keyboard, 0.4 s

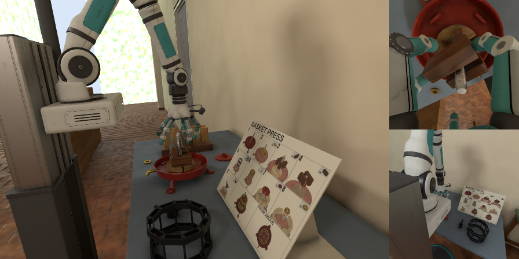R -73 291 973, 0 100 -1, -97 -1 -22, 158, tips 0 -50 146, 49 -15 147, 68 94 130, -69 95 129, -48 -16 147. Base. Camera 470, -2 26 97, 100 7 0

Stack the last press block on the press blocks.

> a5 f24 s1
